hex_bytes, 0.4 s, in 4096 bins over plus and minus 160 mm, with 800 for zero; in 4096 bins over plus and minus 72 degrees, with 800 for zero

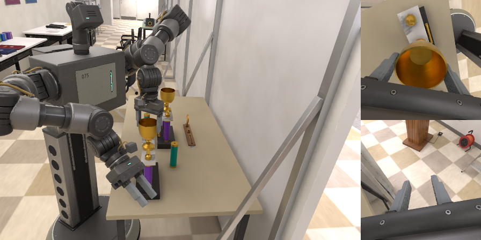R -56 517 527, 69 57 -45, -40 -22 -89, 40. L -96 488 897, 0 100 0, -90 0 44, 84. Base. Camera 786, 3 45 89, 100 -7 0

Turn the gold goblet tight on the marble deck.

800800800800800800A1E8008008008017FFD47544800800800
